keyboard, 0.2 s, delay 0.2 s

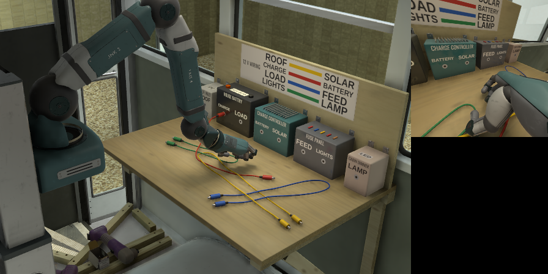R 108 784 1466, 10 81 58, 99 0 -17, 29, tips 16 16 107, 16 78 107, 6 43 74. Base. Camera 806, 0 44 90, 100 -1 0

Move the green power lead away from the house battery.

> d2 f10 w6 x10 thumb -1 1 1 index 0 -4 0
